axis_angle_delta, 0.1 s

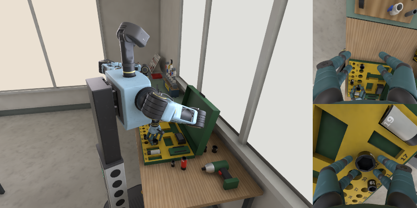R 218 59 44, -1 5 -100, -98 -21 0, 55, tips 18 -35 131, 19 36 131, -19 28 130, -19 -25 129. L 334 429 236, 1 0 -100, 99 -17 1, 61, tips 18 39 131, 19 -39 131, -19 -39 131, -19 39 131. Base. Camera -221 -790 812, 42 79 -45, 88 -48 -1

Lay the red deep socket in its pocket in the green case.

right position: 0.0 0.0 0.0; gripper: 4.9; thumb: 0.0 0.2 -0.1; index: 0.0 -0.3 0.0; middle: 0.0 0.5 0.1; ring: 0.0 -0.7 0.2
left position: 0.0 0.0 0.0; gripper: 6.2; thumb: 0.0 0.0 0.0; index: 0.0 0.0 0.0; middle: 0.0 0.0 0.0; ring: 0.0 0.0 0.0
base: 0.0 0.0 0.0
